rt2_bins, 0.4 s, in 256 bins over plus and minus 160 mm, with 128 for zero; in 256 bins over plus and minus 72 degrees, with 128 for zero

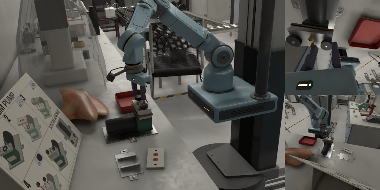R 541 263 126, 0 0 -100, 37 -93 0, 40. Camera 754 1292 570, -21 -89 -40, -96 26 -8

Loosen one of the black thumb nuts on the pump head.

0 118 127 135 128 128 58 113
